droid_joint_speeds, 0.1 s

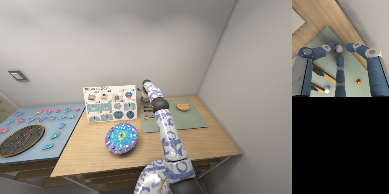R joints -5 66 1 40 -1 58 75, 770 71 40, 28 2 -96, 35 -93 8, 26, tips 0 -21 147, 18 11 147, -18 11 147. Torso joints 529. Base. Camera 25 142 704, 77 -8 -64, -10 -99 0

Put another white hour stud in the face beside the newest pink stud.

[0.00, 0.04, 0.00, 0.03, 0.00, -0.07, 0.00, 0.81, 0.000, 0.000, 0.000, 0.000, 0.000, 0.000, 0.000, 0.000, 0.000, 0.000, 0.000, 0.000, 0.00]
